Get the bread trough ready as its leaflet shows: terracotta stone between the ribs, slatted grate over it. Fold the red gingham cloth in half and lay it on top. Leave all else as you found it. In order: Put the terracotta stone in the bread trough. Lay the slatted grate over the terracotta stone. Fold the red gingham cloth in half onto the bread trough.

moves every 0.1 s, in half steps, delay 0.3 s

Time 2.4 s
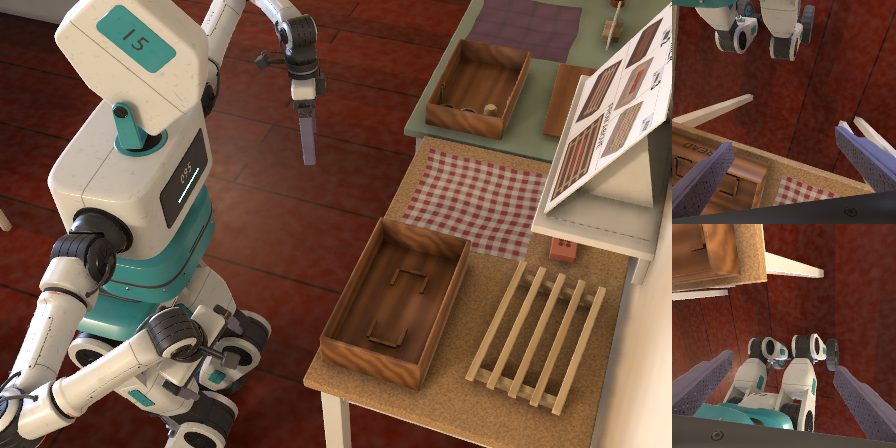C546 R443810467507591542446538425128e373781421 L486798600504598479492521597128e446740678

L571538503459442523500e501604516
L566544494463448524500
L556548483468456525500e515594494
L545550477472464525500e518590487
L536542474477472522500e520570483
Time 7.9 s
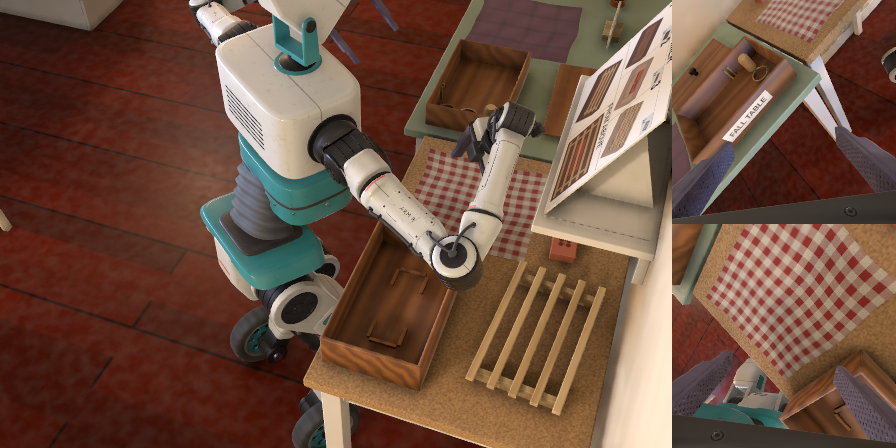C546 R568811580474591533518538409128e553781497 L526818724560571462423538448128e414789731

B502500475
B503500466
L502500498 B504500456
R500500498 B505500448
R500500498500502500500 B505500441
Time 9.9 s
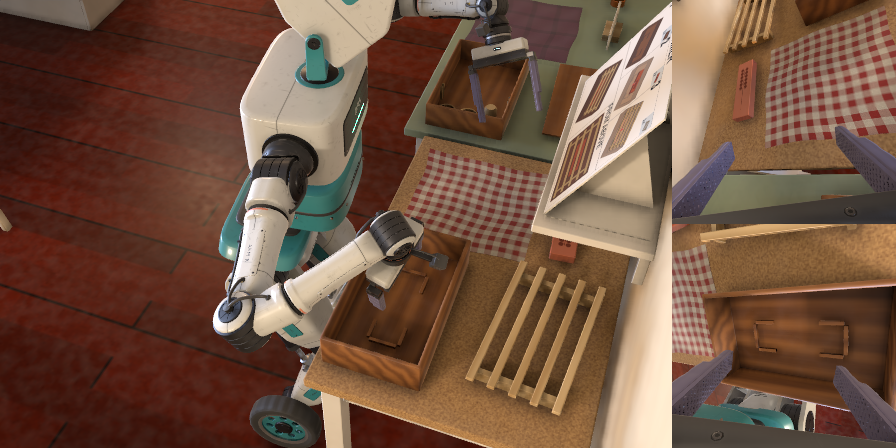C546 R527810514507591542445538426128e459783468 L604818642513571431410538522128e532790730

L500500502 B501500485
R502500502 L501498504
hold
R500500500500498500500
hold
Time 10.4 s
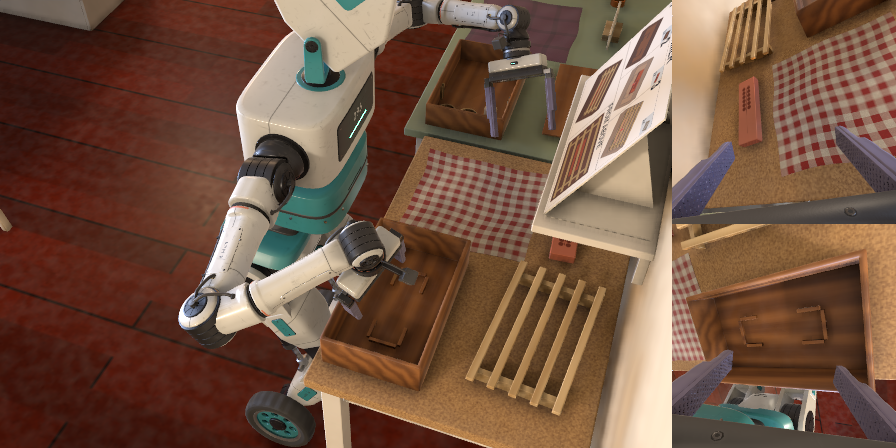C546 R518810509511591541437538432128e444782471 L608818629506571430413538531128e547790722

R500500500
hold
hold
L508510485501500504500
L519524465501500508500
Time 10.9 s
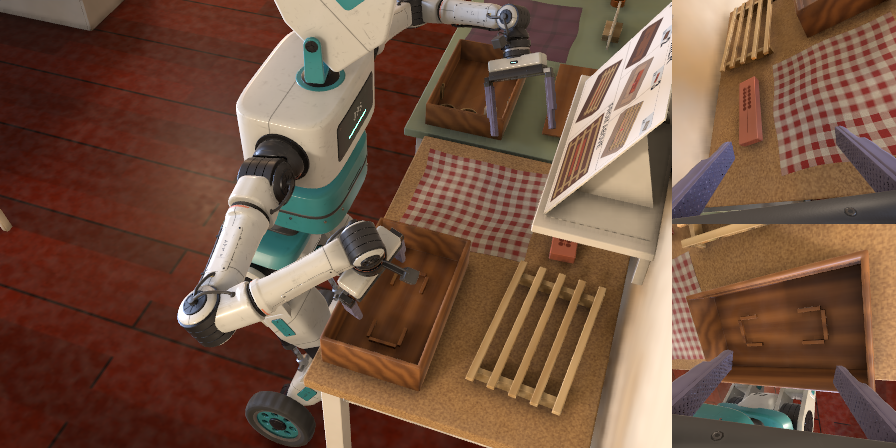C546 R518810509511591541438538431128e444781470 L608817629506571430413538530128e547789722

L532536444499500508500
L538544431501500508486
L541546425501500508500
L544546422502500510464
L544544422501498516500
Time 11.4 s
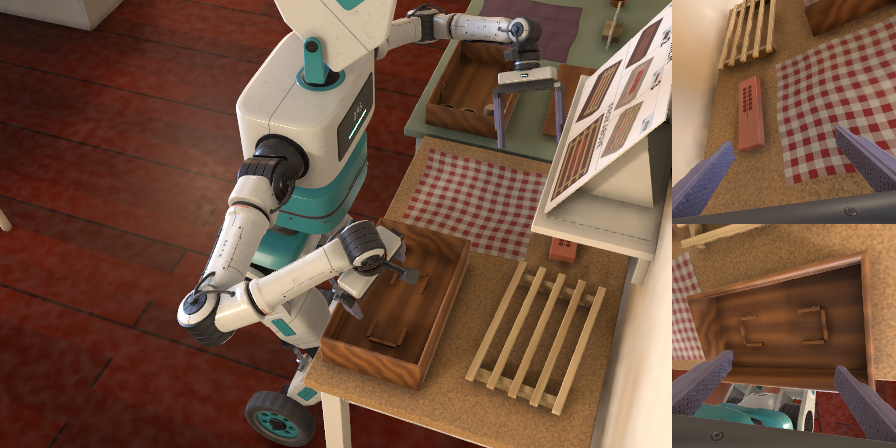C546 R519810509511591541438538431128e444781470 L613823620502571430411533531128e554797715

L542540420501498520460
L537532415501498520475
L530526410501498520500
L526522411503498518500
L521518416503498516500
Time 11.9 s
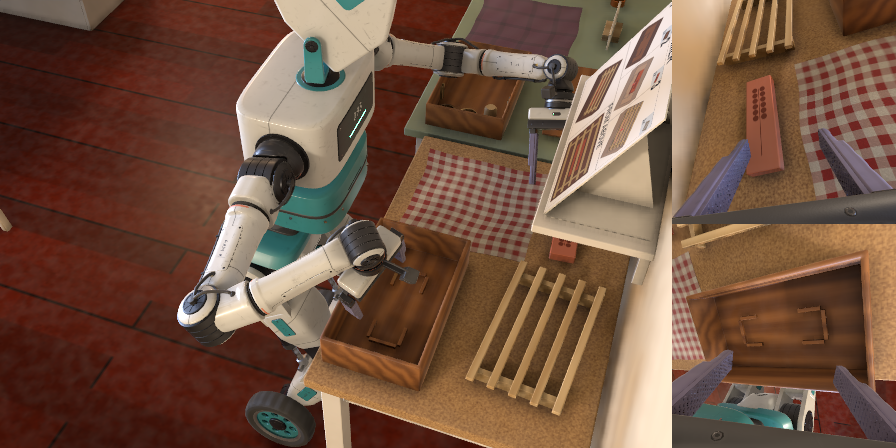C546 R518810509511591540438538431128e444780470 L624835599491571431407518532079e570807690

L514514437500498514500
L508510462500498512500
L504504485
L501500496500498502500
hold
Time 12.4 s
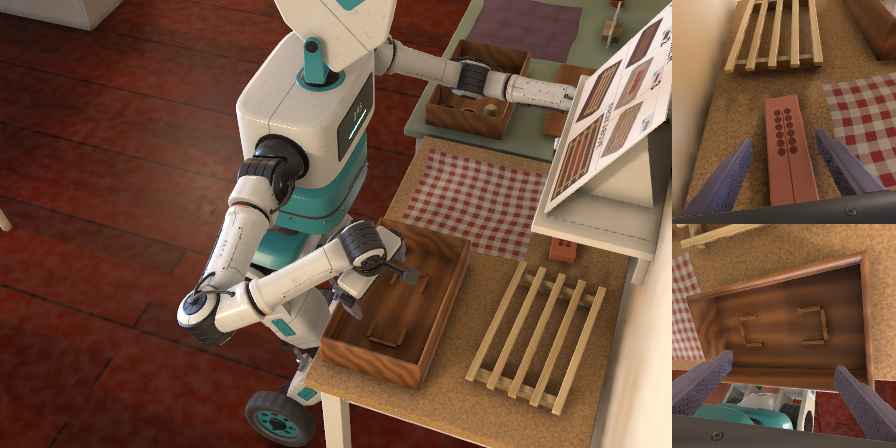C546 R518810509511591540438538431128e444780470 L629840578479570432405502532079e580804664

hold
L495514505
L491528507500498500500
L495534505
L498530502498500500464
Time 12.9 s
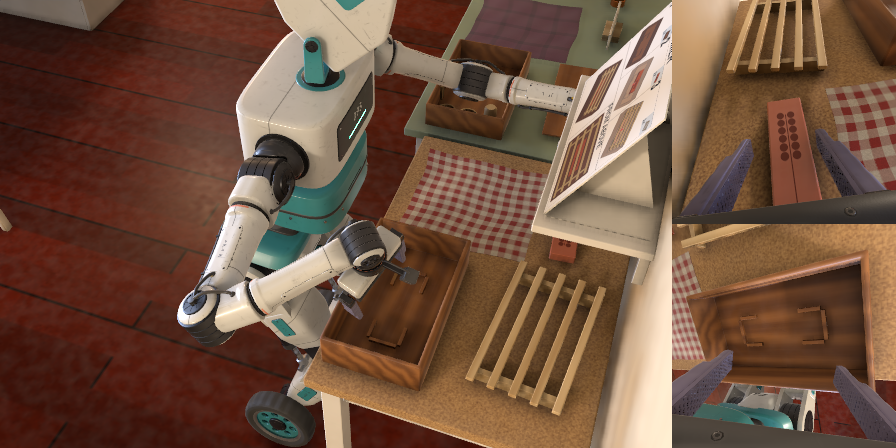C546 R518810509511591541438538431128e444781470 L630840576478570432405500531079e581803661

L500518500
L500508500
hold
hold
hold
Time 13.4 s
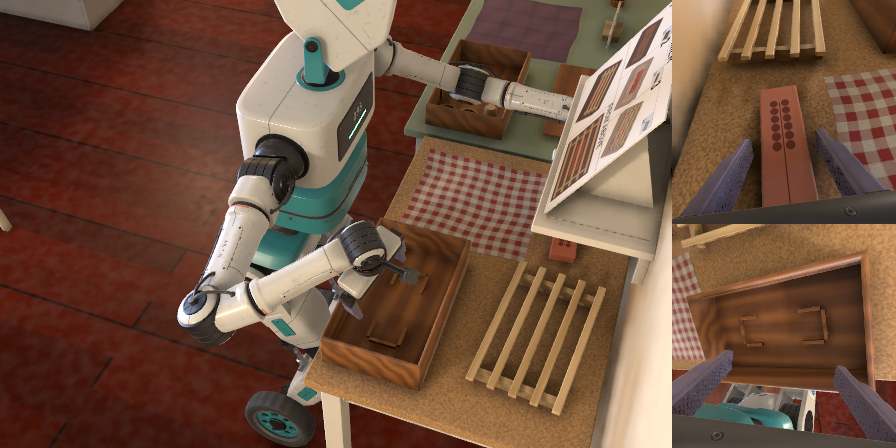C546 R519810509511591541438538431128e444781470 L628847577478569431405500531073e579806662

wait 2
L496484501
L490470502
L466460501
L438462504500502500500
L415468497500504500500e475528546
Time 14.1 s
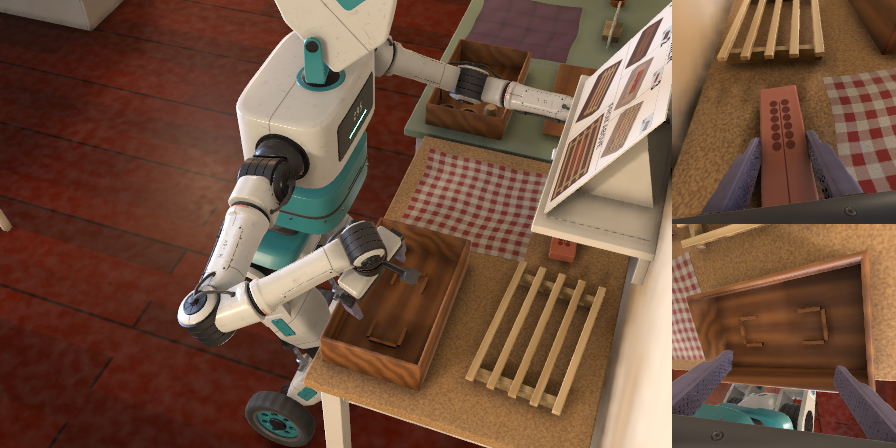C546 R519810509511591541438538431128e444781470 L628846578478569431405500530055e579806663

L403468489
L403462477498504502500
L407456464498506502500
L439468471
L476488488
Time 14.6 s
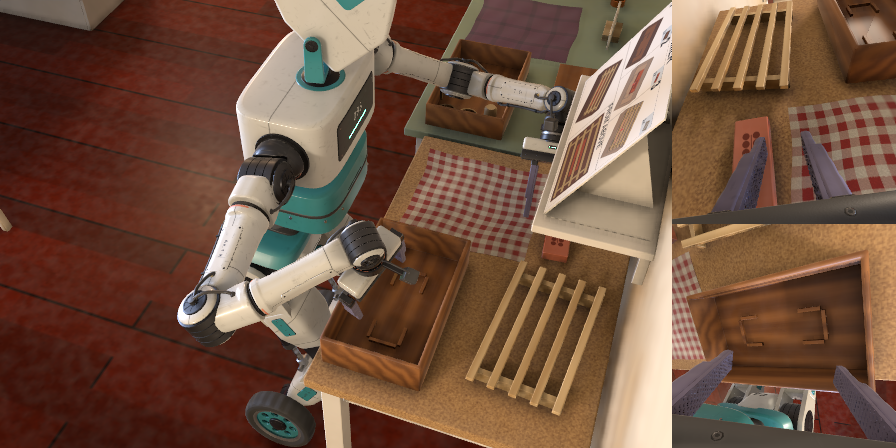C546 R518810509511591541438538431128e444781470 L608836576478570432405501532043e574811674

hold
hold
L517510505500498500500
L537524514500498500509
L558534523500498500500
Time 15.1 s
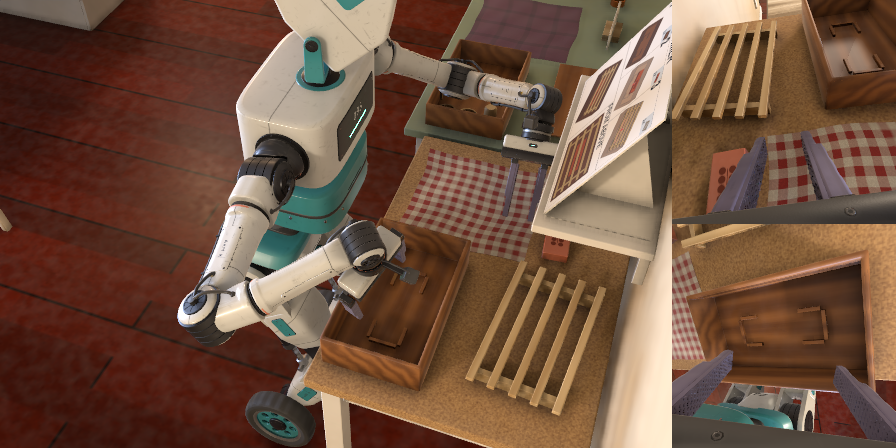C546 R519810509511591541438538431128e444781470 L597831571476569432406500534043e574812675

L573534527500498500536
L579524526500496500500
L578512522
L562506508
L544506495502496500500
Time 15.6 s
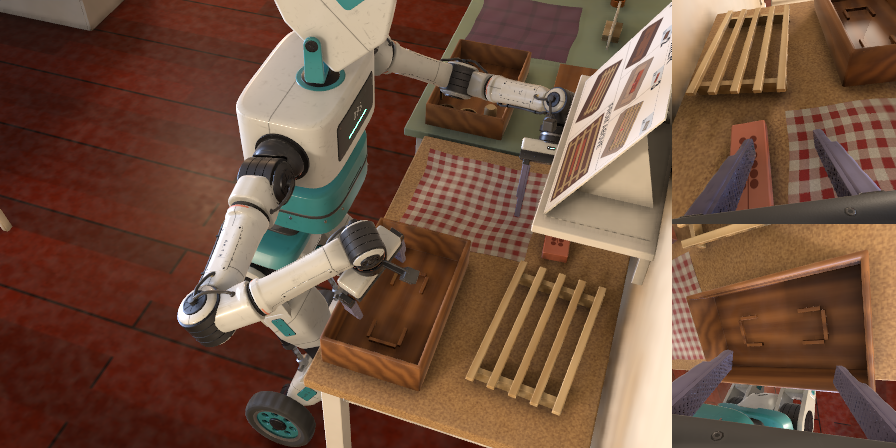C546 R519810509511591541438538431128e444781470 L611838577477569431405500532079e574811674

L521506493
hold
hold
L500500500
L500502500500500498494
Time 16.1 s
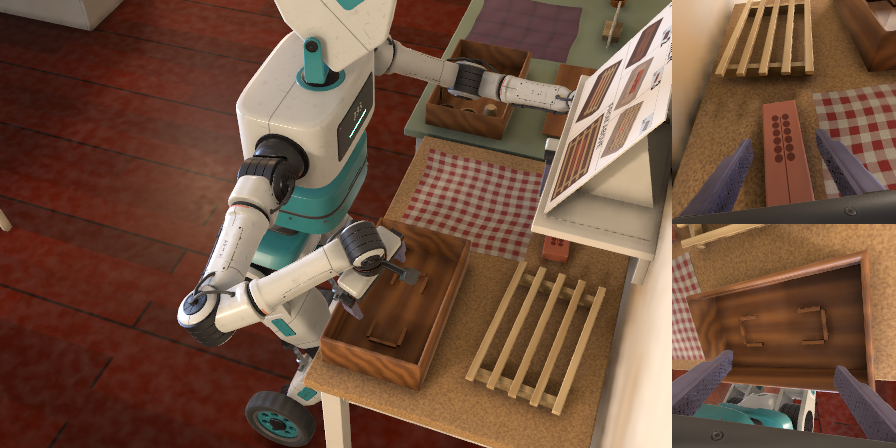C546 R518810509511591541438538431128e444781470 L623839578478569431405499530079e578806667

L502516500
L502532500500498500500
L502536500
L502532500500498500470
L500520500
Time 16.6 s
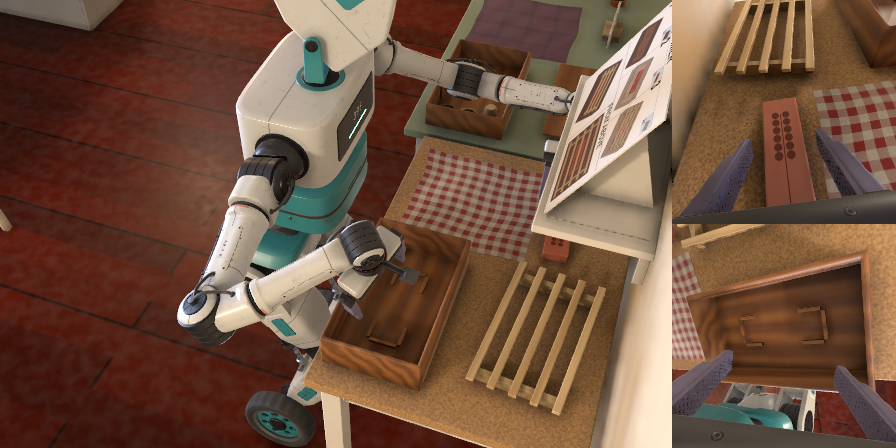C546 R518810509511591541438538431128e444781470 L624842578479569431405500530073e578807667

hold
hold
L496490501
L490472502
L466458503500502498500
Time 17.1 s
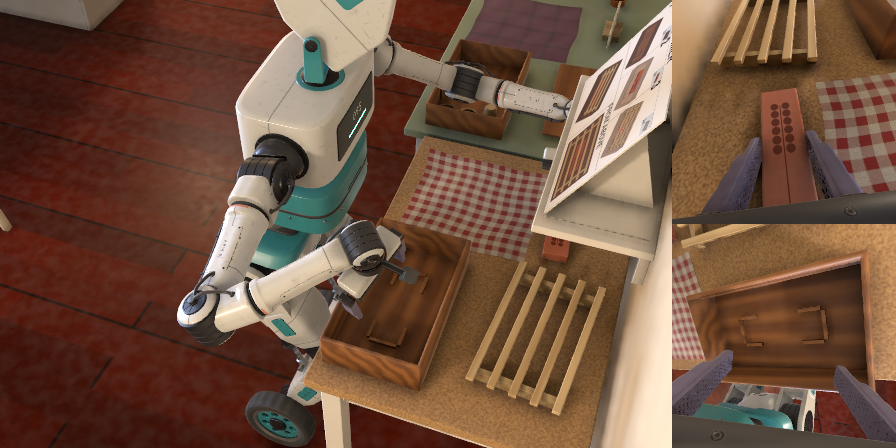C546 R518810509511591541438538431128e444781470 L624846578479569431404500529055e577809667

L442456505
L421460498500504500500
L410456484e484514525
L408452468498504502500
L414450457
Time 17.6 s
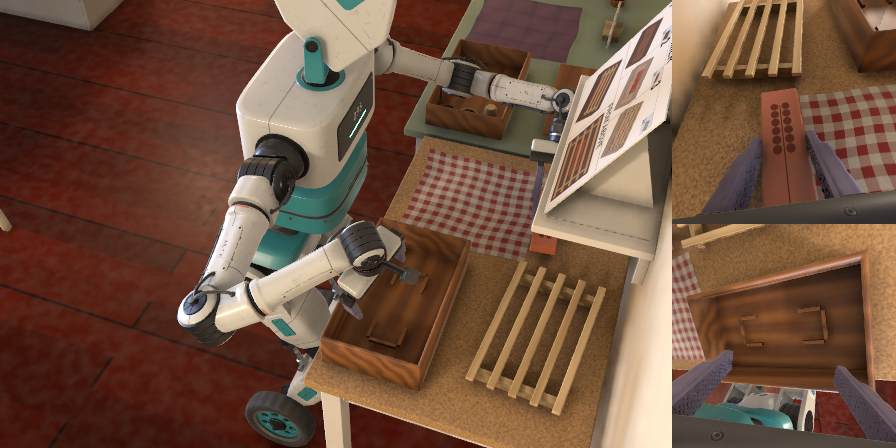C546 R519810509511591541438538431128e444781470 L615839578480570432404501529055e575810673

L419450448
L422450442
L423452437498504500500
L425456435
L425462435
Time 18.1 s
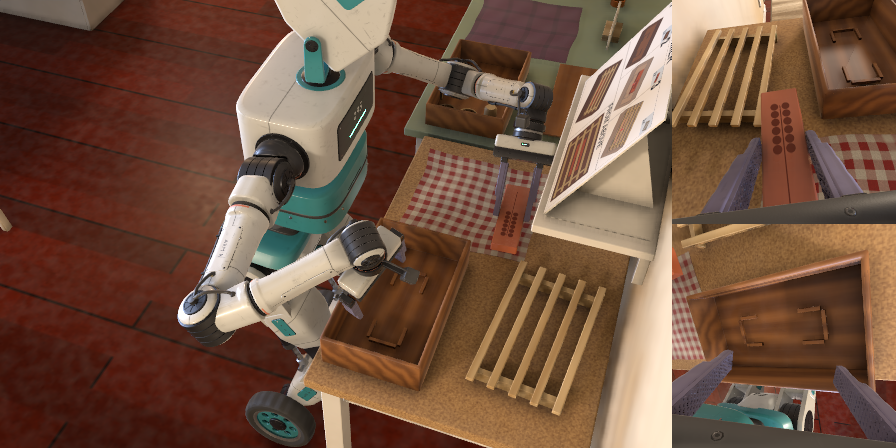C546 R519810509511591541438538431128e444781470 L591827568478570432405500531055e574812675

L423468433
L419478434500502500500
L417488434500504500500e497506430
L417500436
L416512440498502502500
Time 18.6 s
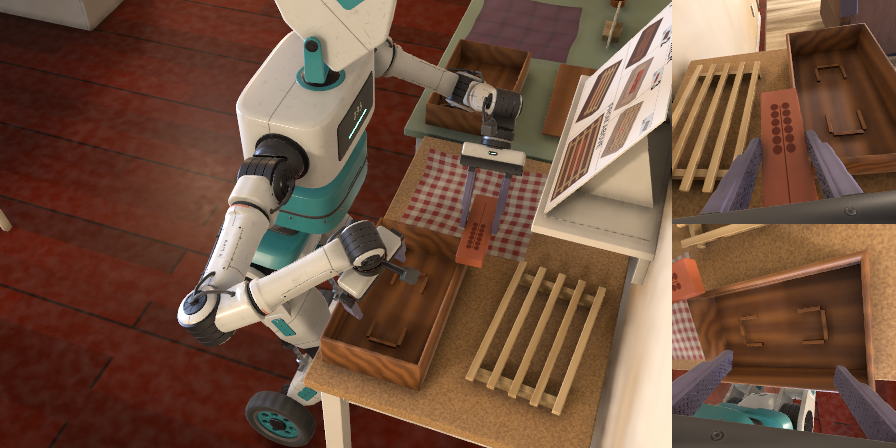C546 R518810509511591541438538431128e444781470 L570817549477570432405501532055e577810660

L416524444
L415536449498504500500
L418546454
L425554459
L434560466498502502500
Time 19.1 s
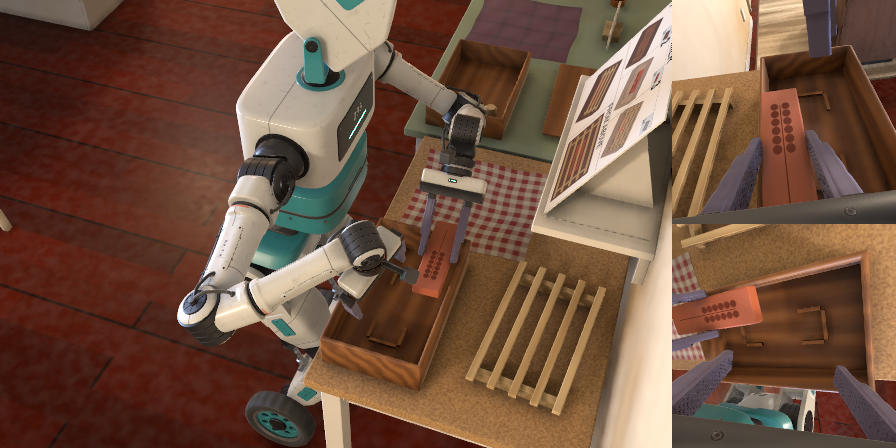C546 R518810509511591541438538431128e444780470 L547821533476570433406500534055e574812642

L448560476
L472552488500502500500
L489540498
L498522500
L502508502
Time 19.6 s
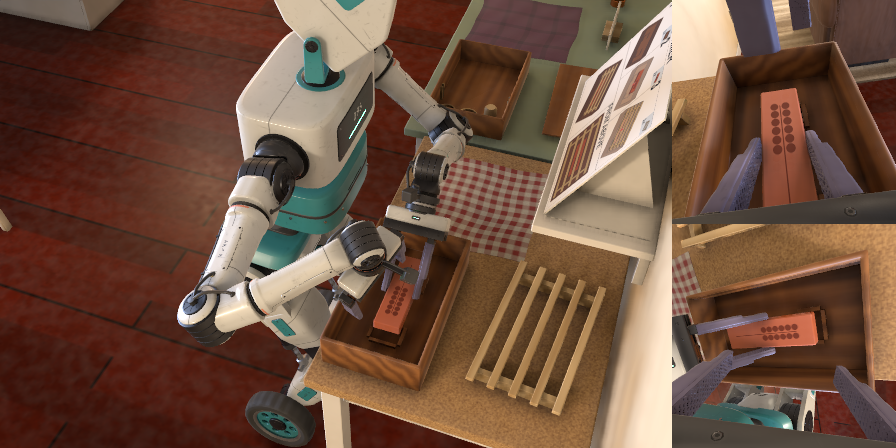C546 R518810509511591541438538431128e444780470 L529836523474570433407500536055e566820634

hold
hold
hold
L500496502494500491500
L501498504489500483500
L499502504492502487500
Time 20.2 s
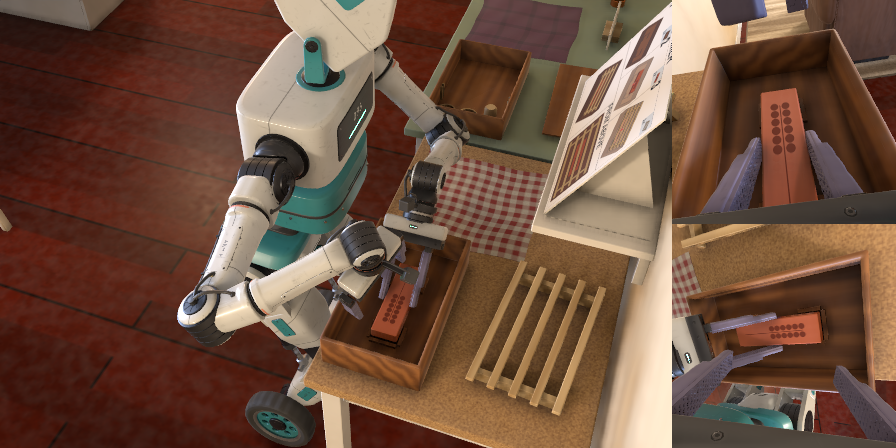C546 R519810509511591541438538431128e444781470 L529841523474570433407501537055e564822635

L498508502
L498506500
L496502503
L496500503500500502500
L498502502501500508500
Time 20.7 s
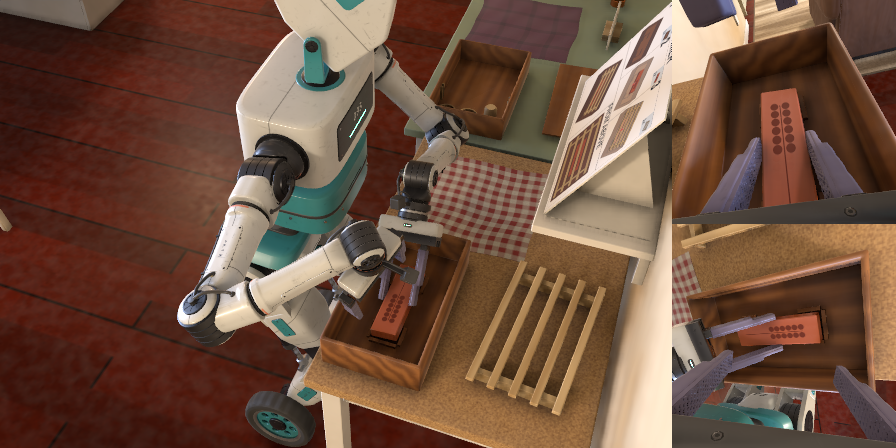C546 R519810509511591541438538431128e444781470 L529842523480569430408510537055e564823637

L500504500504500512500
L502506500506500511500
L502506500504500510500
hold
hold
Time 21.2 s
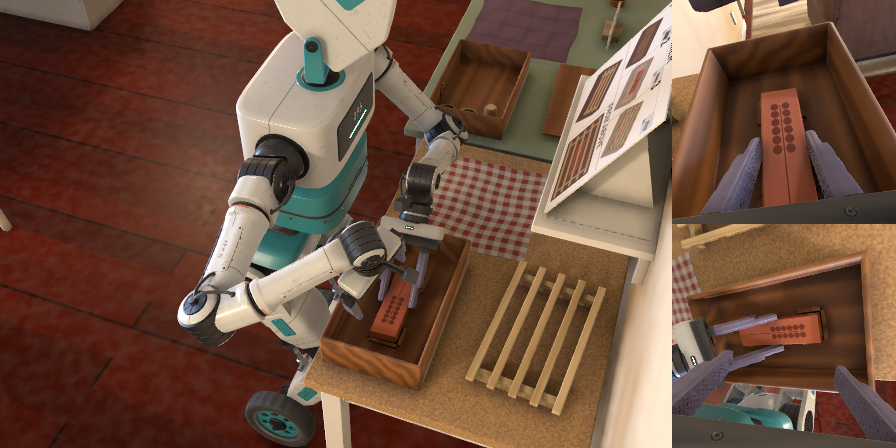C546 R519810509511591541438538431128e444781470 L528843523476568431407505537055e563824637

L500502500500500500520
hold
hold
hold
hold
hold
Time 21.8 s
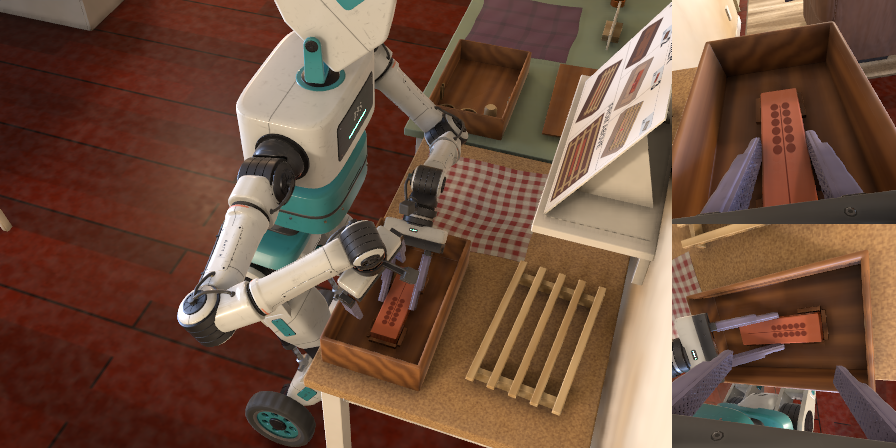C546 R518810509511591541438538431128e444781470 L528844523473569433407500537055e563824637

L500498500
R508508497500506500500 L500482500
R519518493500516502500 L500464500
R530526487501524504500 L508460513502500500500
R538528484501532504496 L517466534506500497500e516486510
R544528483501536506500 L531468558510500496500
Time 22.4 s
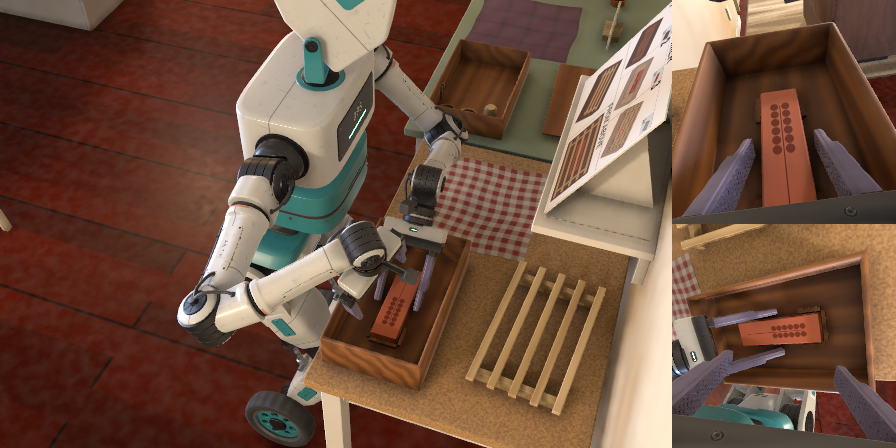C546 R519811509512591540437538432128e444781470 L528843523473569433407500537075e564823637

R546526485501536508473 L543468578515500496500
R552520486504534510500 L551468589517500493500
R555516487506534511474 L552470595519500493500
R561510488508534513500 L552472597519500493500
R567506491510532515474 L552472597519502493500
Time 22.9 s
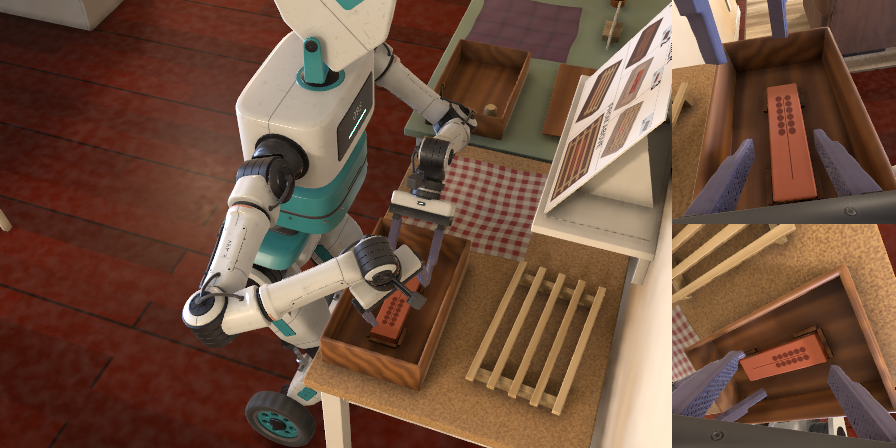C546 R529818505518591537418535454103e447782470 L535833535476574438407500537075e570818641

R578506494513530516500e586522505 L552472597519502493500
R587508496513528516478e586508507 L552472597521500493500
R593512497514528514500e582500509 L552474599521500493500
R597518501516530512500e579500516 L550476599521500493500e518444562
R602524502516530512500 L549480602523500492500e516428572
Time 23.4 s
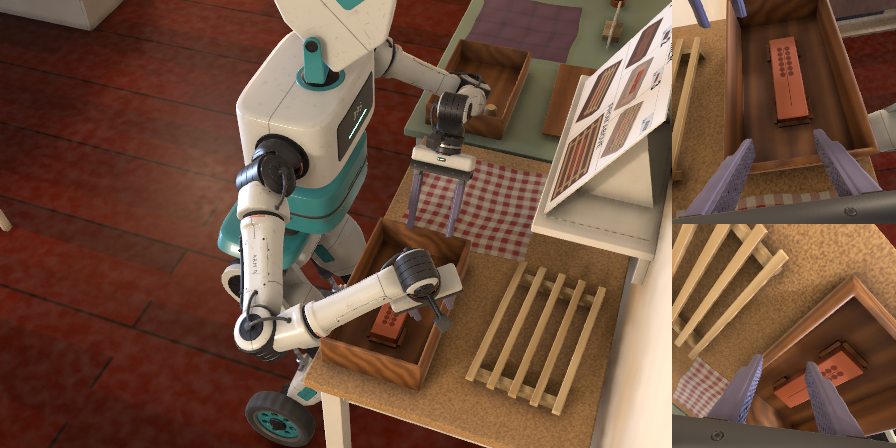C546 R547821502517590541404525485054e469794470 L549825561481585451407501537075e579807656

R602528504516530510500 L549482604525500492500e510424575
R604532504517532507500 L549486606525500492500e500426577
R604532502517532505500 L547490606523500492500e489432581
R596532503517532505500 L547490604519500493500e477442585
R588530504517532503500 L547490604517500495500e471460573
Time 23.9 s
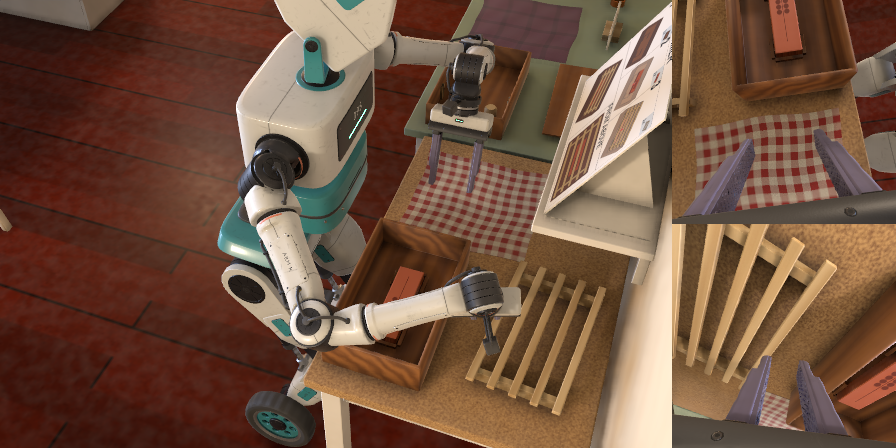C546 R574827503516585550402511514034e493796476 L563818589488594468407501537075e583791675

R563522502512526500500 L547488604519502495500e468460568
R536514498508518499500 L549486602519500493500e466466564
R516506497504512499500 L548486600517500493500e464478556
L546488598515500494500e462476553
L537490581514500496500e470478539
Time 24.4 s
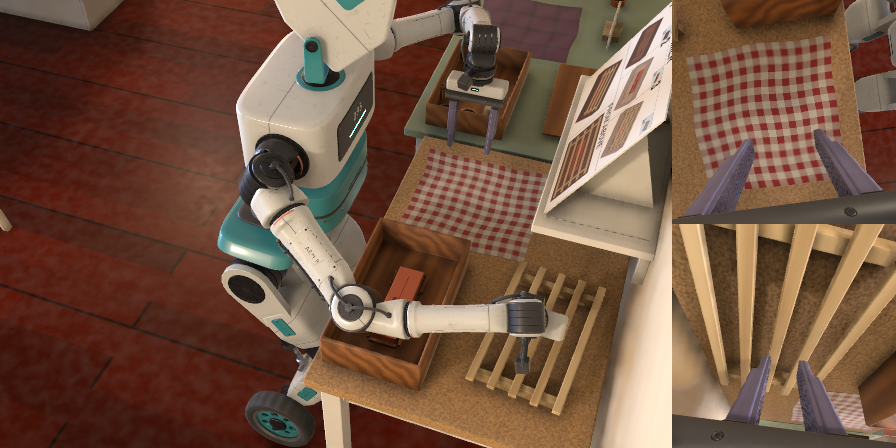C546 R598834504526578557409500541034e509796485 L575815618494599486407500537075e576777697

L527492556512500496500e479488522
L515496530
L506498511
hold
hold
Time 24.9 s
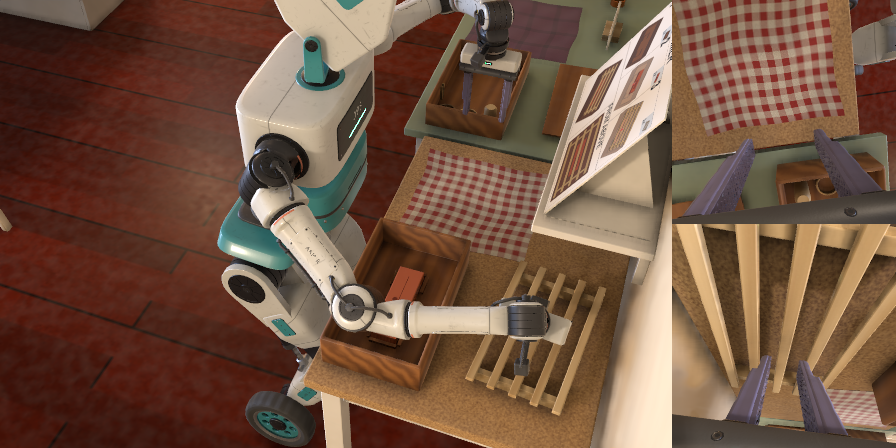C546 R599835504529577557411500546034e509797486 L586812641499600499407500537075e567771709

R502514498502500500500
R502530498
R500534500
R500528500500500498466
R500518500
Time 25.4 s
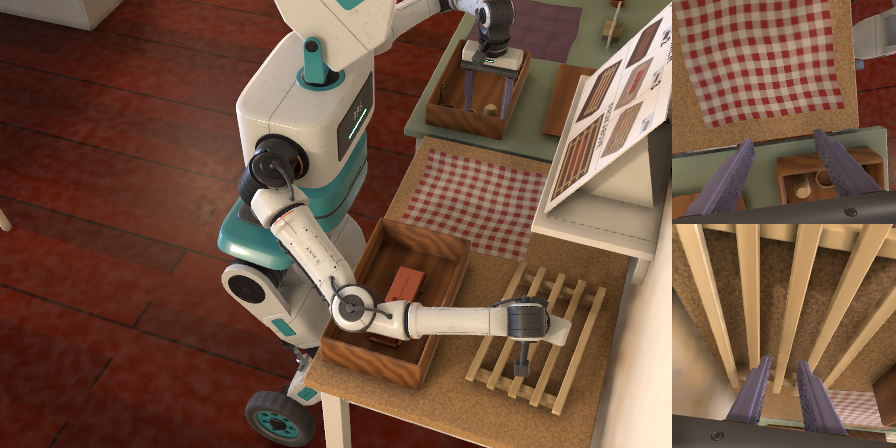C546 R600836504529577557411500546034e509797486 L587812642500600500407500537075e566771710

R500508500
hold
hold
hold
hold
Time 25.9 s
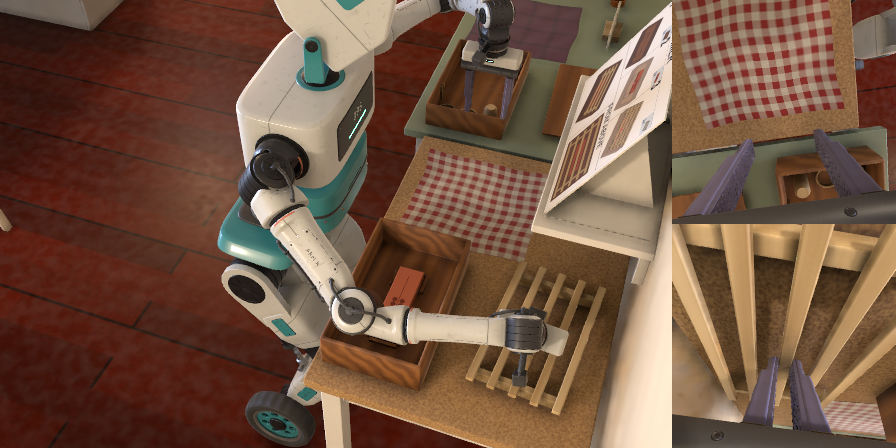C546 R600842504530576558411500546015e508800486 L587812642500600500407500537075e566771710

R498484500
R492462499
R478436501500498500500
R460424502500496500500
R444422503502494500500
R430426503502494500500
R418436507
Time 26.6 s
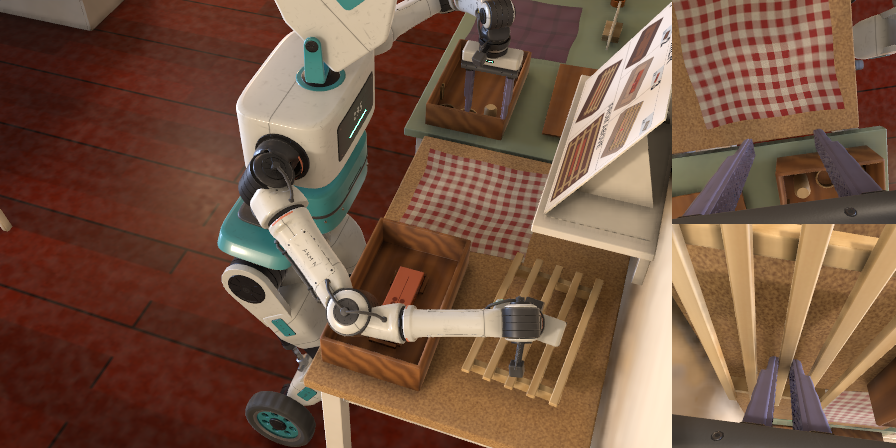C546 R596833504529577557411500545016e506798484 L587812642500600500407500537075e566771710

R412446510
R407458513
R404468517
R402478524
R401486530502496502500 L500500500
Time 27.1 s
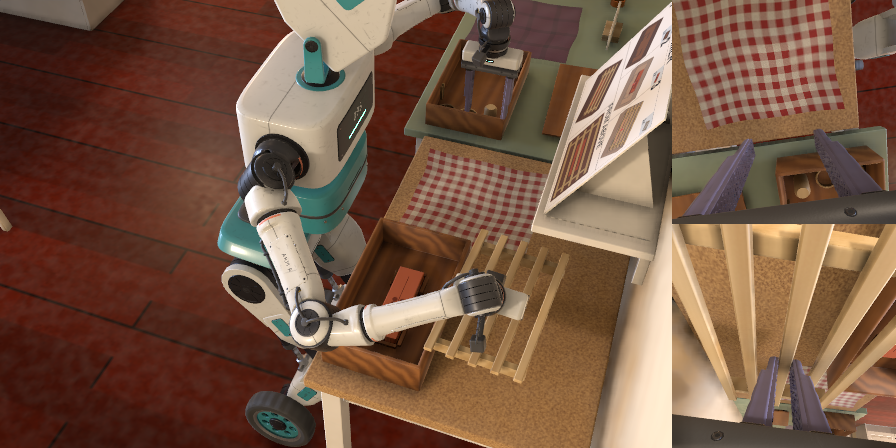C546 R575816506528577558410501543016e491796475 L587812642500600500407500537075e566771710

R403492538
R406498543502496500500
R409504551502494500500
R415510552502494502500
R431516547500494502500
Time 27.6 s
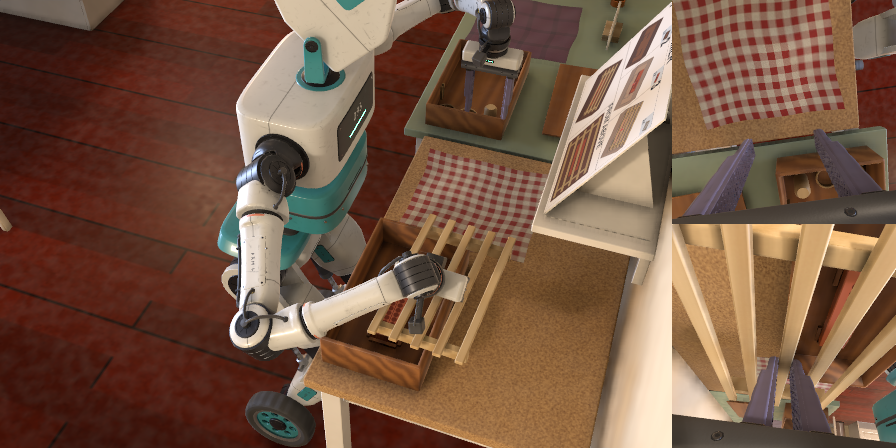C546 R549812514527576558409501542016e465792470 L587812642499600500407500537075e566771710

R449520536
R471526521502496500500
R489528506502498500500
R500518498
hold
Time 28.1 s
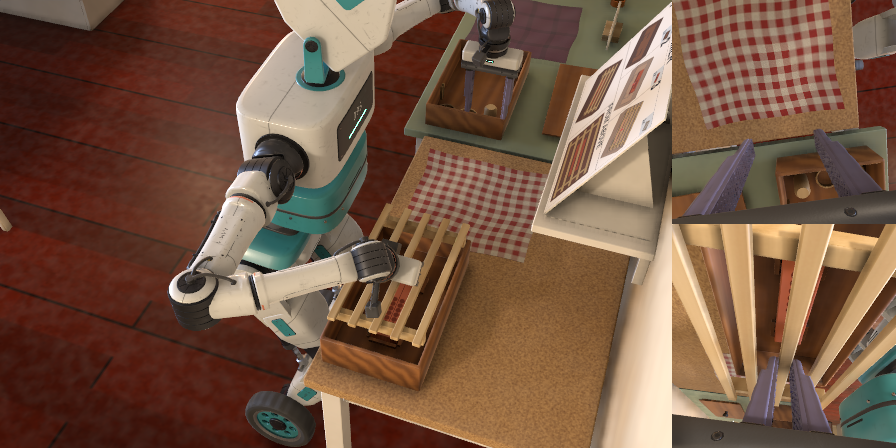C546 R530817525524577559407500538016e441769471 L587812642500600500407500537075e566771710

R500498500
hold
R500500500
R502504500
R502508500500500498500
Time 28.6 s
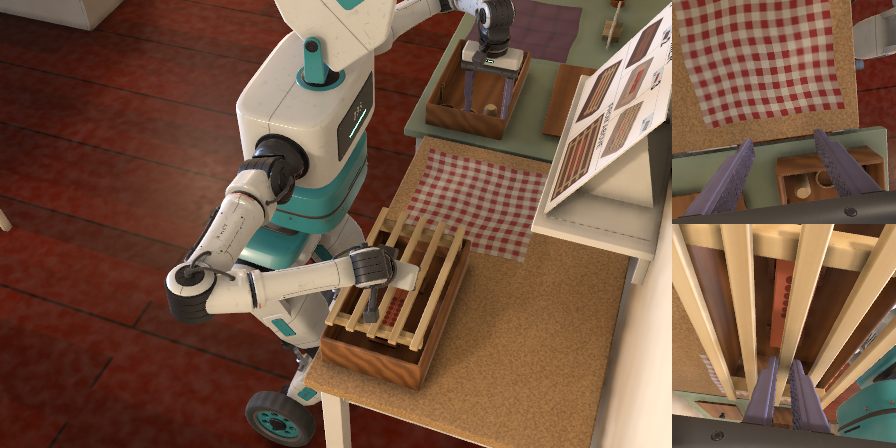C546 R530820526524576560407500537016e440766471 L587812642500600500407500537075e567771710

R500510498
R500508500
R500508500
R500510500
R500510500
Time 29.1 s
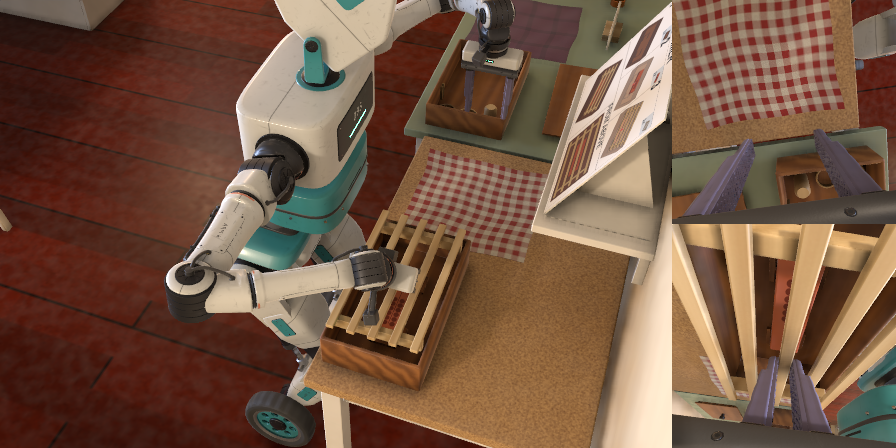C546 R530822526525576560407501537016e439765472 L587812642500600500407500537075e567771710

R500510500
R500510500
R500510500
R500508500
R500508500
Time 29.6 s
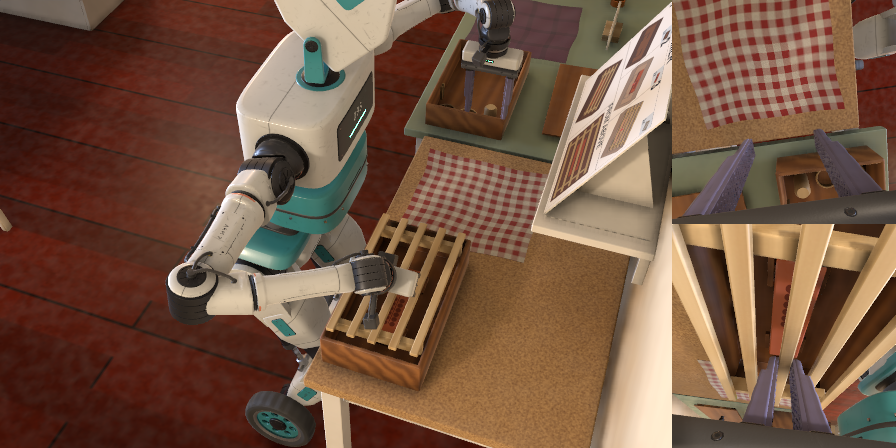C546 R530825526525576560407501537016e440766471 L587812642500600500407500537075e567771710

R500510500
R500510500
R500510500
R500510500
R500510500
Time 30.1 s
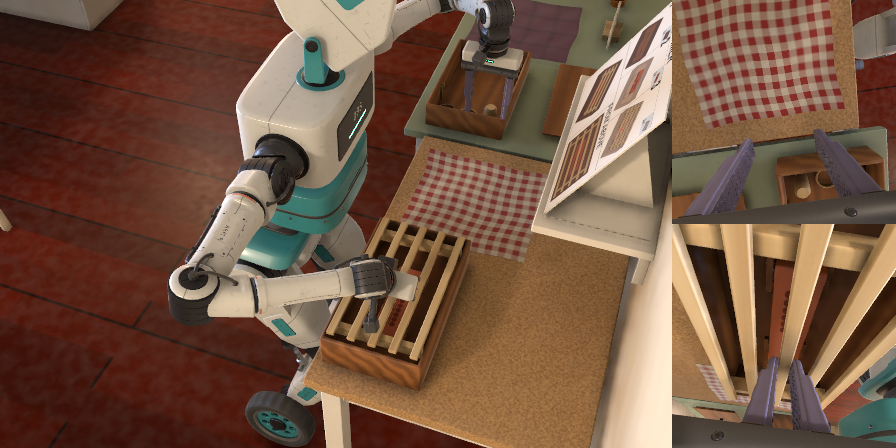C546 R530828526525576560407501537016e440767471 L587812642500600500407500537075e566771710

R500508500
hold
R500500500
hold
hold
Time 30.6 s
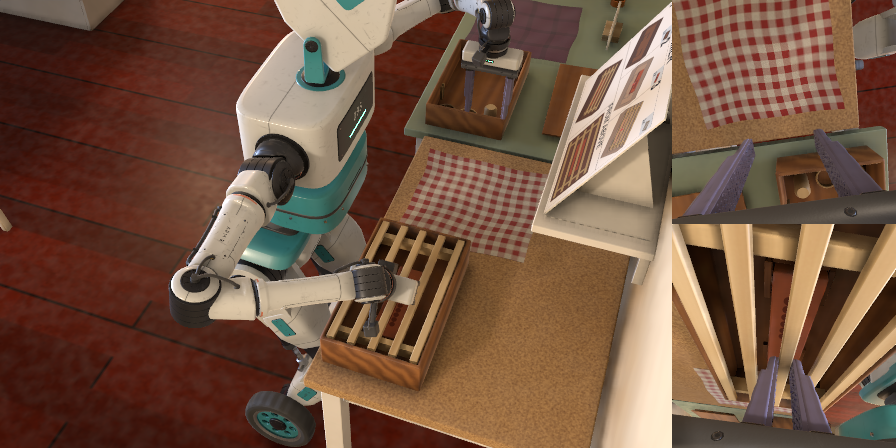C546 R530831526525576560407501537016e440768471 L587812642500600500407500537075e567771710

R500514500
R500530500
R500534500
R500530498
R500522498
R500518500500500500514
R500510500
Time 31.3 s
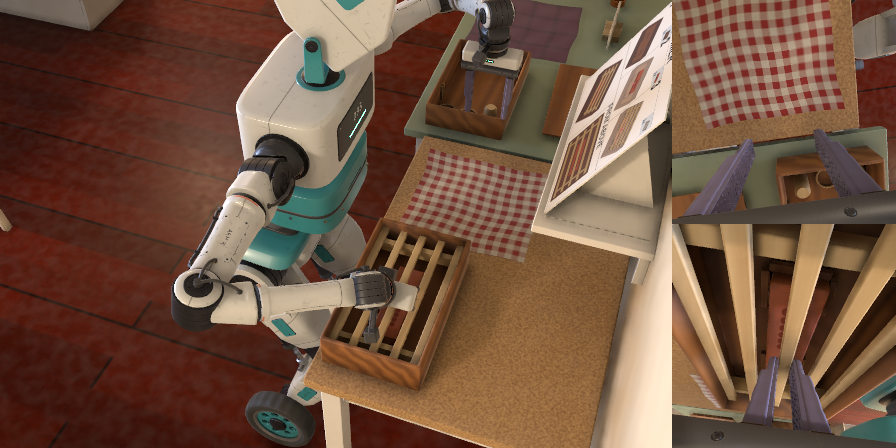C546 R530836526525576560407501537016e441770471 L587812642500600500407500537075e567771710

R500504500
hold
hold
hold
hold
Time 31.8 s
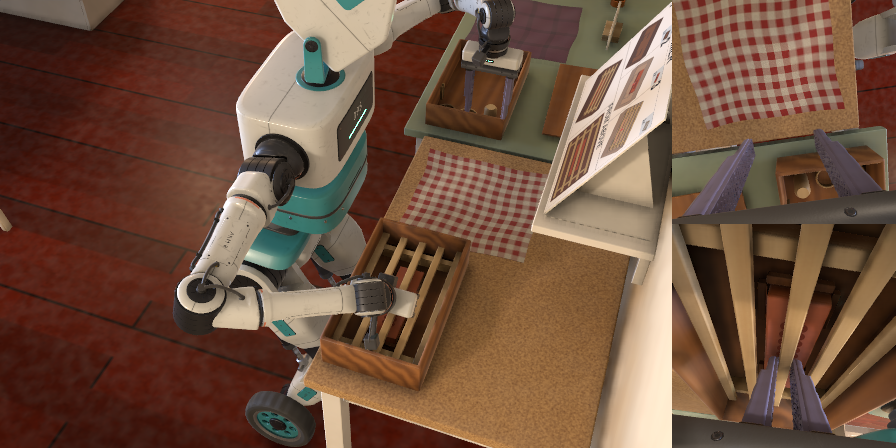C546 R530840526525576560407501537026e441772471 L587812642500600500407500537075e567771710

hold
R500478500 L503524495
R502458502 L505552491
R514452510 L506576487500498500500
R528456524498500502500 L509590482500498498470
R544458536 L509590480
R558460546494500503503 L509584482
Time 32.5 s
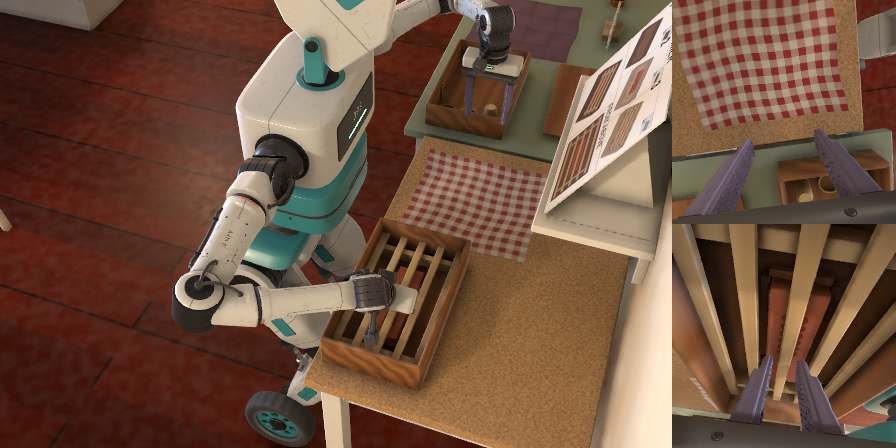C546 R530836526525576560407501537030e441770471 L587817641500600500407500537075e566773710

R564464557490500504500 L508570487500498500500
R568468568486498504507 L507554491
R565478577481500507500 L505534493
R560488584475500510505 L502514498
R554500587471500511500
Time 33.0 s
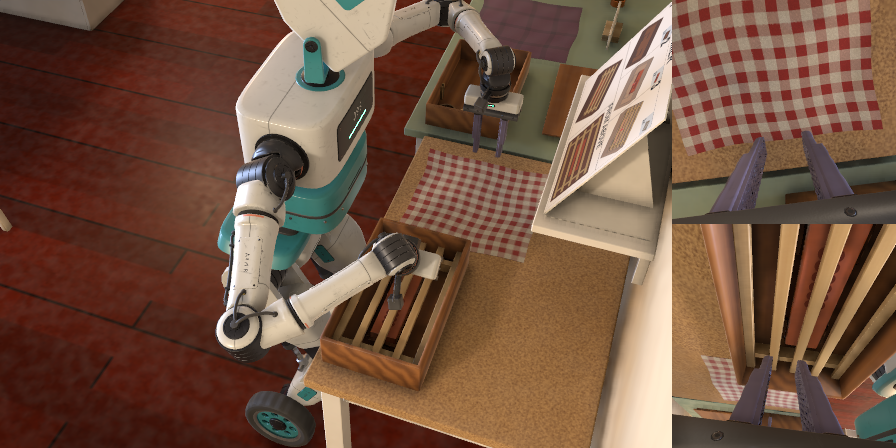C546 R542824536523579556407500537033e462796471 L590840637500600501407500536045e567780708

R548514588467500511504
R541532583466500514500e631454572
R538550575466500514500e609442572
R532566562467500511500e587452573
R528580548469498511500e567478576
